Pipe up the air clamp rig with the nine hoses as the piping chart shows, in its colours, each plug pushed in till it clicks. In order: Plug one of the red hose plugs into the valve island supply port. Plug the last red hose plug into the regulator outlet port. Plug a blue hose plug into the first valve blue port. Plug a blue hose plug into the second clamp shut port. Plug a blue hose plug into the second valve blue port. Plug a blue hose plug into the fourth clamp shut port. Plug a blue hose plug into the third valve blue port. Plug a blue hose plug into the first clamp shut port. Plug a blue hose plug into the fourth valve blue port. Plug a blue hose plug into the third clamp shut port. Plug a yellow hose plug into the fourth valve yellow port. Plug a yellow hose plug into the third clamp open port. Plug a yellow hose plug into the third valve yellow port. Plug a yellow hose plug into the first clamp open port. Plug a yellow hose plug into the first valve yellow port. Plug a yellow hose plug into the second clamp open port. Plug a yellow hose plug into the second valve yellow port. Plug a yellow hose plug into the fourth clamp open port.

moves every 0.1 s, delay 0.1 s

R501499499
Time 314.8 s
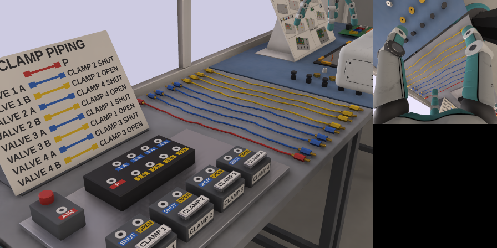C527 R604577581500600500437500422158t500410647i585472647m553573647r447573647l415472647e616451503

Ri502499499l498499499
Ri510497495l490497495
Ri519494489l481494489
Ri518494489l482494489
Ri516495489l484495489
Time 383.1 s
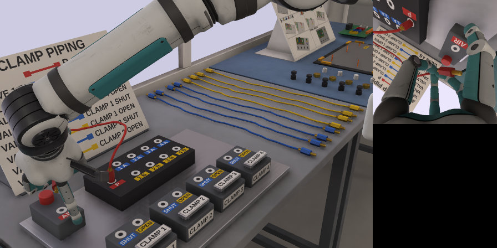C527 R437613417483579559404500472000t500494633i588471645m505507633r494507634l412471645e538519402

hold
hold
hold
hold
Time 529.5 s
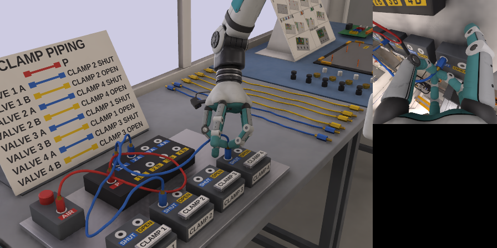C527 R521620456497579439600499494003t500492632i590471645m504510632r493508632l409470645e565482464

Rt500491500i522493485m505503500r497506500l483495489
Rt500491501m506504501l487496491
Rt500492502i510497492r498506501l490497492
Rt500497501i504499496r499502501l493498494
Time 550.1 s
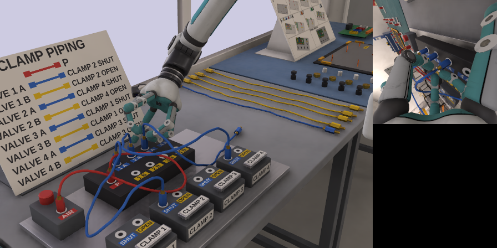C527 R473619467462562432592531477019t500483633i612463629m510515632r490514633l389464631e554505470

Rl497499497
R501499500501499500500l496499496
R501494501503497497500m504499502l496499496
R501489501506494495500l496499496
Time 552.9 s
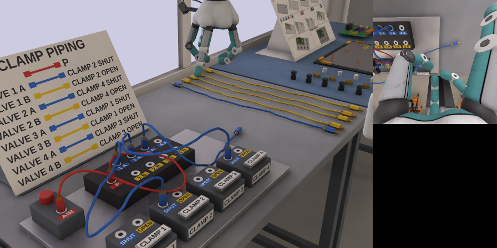C527 R518587496499600499600500491021t500482631i612463630m511515632r489516632l392465633e584461450

R529541520501509500500t500504498i497501503m498497498r502497498l498499498
R528543518501509499500t500500501i499500500m500499501r500499501l496499496
R523545515501509499500t500501500m500499500r500499500
R517548511501509500500t500503498i499500500m498497498r502497498l498499498
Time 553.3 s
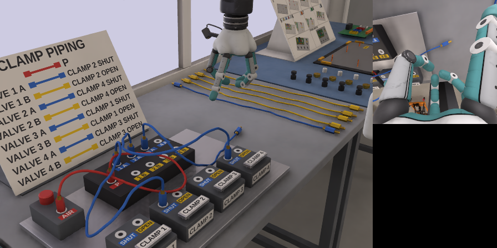C527 R530606505500600499597500477018t500483632i609464632m510514632r489514632l392465633e580467460

R510549506501509501500t500500501i503499497m499500500r501500500l495499496
R505547502501508500500m500501501l496499496
R502536500501506500500i504499496
R501524499501504501500i504499496l496499496
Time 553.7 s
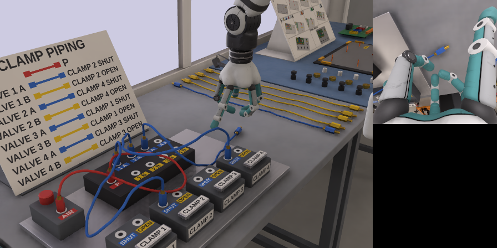C527 R532626506500600500594500465017t500484632i609464633m510513632r490514632l391465633e573478469

R501514500500502501500t500499500l496498496
R501507500500501500500i504499496l496498496
R501502500
R501500500l496499496
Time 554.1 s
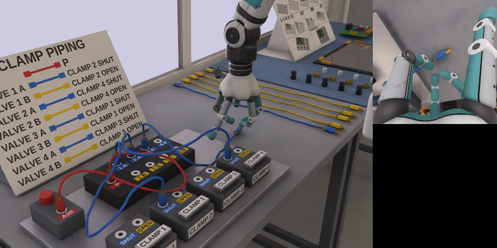C527 R532631506500600500593500463018t500483633i608465634m510514632r490514632l390464632e571481470

hold
hold
R500506498500501500500i504499496l497499497
R499513497
R499515497500501500500
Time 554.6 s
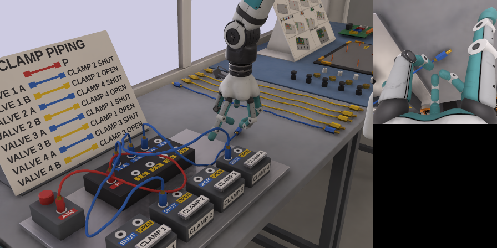C527 R532633506500600500593500463018t500483633i608465634m510514632r490514632l389464631e570483471

R500514498500501501500
R501513498500501501500i504498497
R501511499
R502508499l499499499
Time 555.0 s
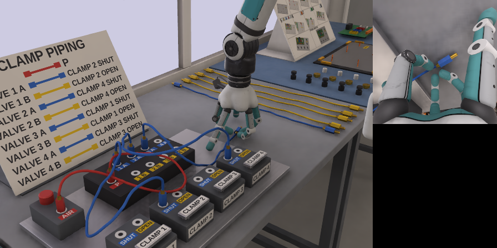C527 R531639505500600500592500461018t500483633i609465633m510514632r490514632l387464629e568487473

R503507499i503499497l499499499
R502506499l499500499
R501505498t500502500m499499500r500499501l502501502
R501505498t500505500m498496501r502496501
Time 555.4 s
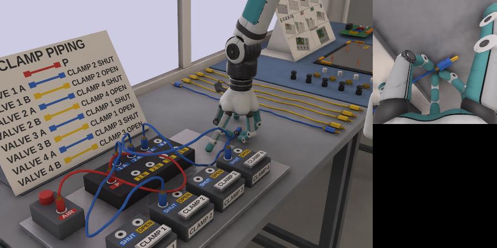C527 R532641505498600498592501461018t500483632i612463630m509514632r490514632l384462625e568488474

Rm498497501
Rt500504501m498497501r502496501l503501503
Rt500504501m498497501r503496501
Rt500504501m498497501
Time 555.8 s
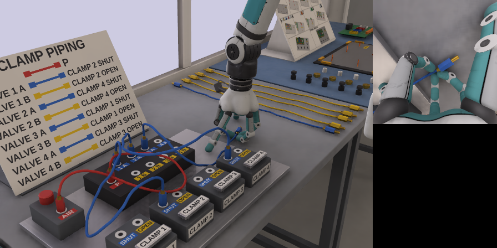C527 R532641505497600498592502461008t500489632i612463629m507510632r493510632l384462626e568488474

Rt500505500m500501500r503496500
Rt500501500m501501500r504496500
Rt500502498m499498499r502498498
Rt500506495i497501503m496494496r504495495l505501504
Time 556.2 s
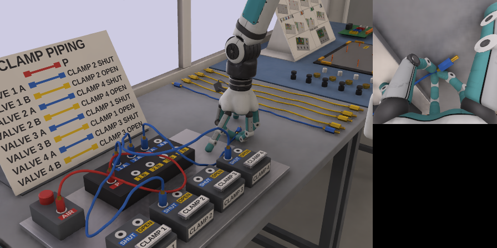C527 R531641505497600498592502461005t500491633i612463629m507510633r494508633l385463627e568488474

Rt500510492i494502505m494491494r506493493l508503507
Rt500511491m493491493r507492492l509503509
R502504498i494502505l510503509
R503501498i494502505
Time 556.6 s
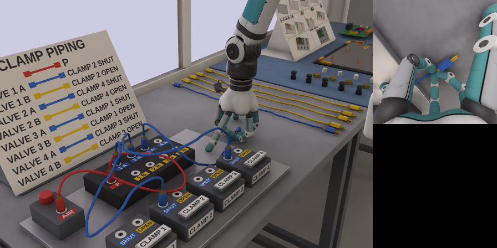C527 R531641505497600498592502461003t500491632i611464631m506508632r494508632l385463627e568488474

R503498499l508502507
R502494499i494502505l506502506
R502491499i494502505
R502489500i494502504l506502505
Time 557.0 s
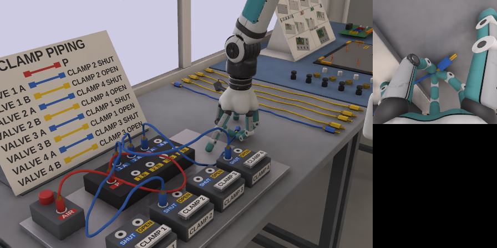C527 R531639505498600499592501461002t500491632i605466636m505507632r494508632l388463630e568486473

R502489500t500507495i494502504m497495496r505494495l507502506
R501491500t500505497i494502504m498497498r503496497l506502505
R501494500i493502504l506502505
Ri493502504l506502504
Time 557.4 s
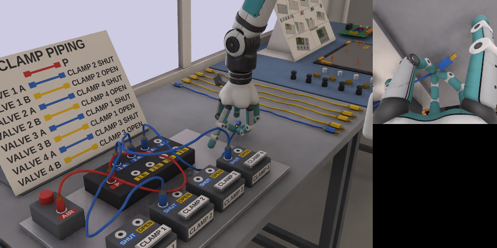C527 R532635505499600500592501461003t500491633i598468640m506508632r494508633l395466636e569484471

R501498500i494502503
Ri495502502
Ri496501502l504502503
Rl505502503
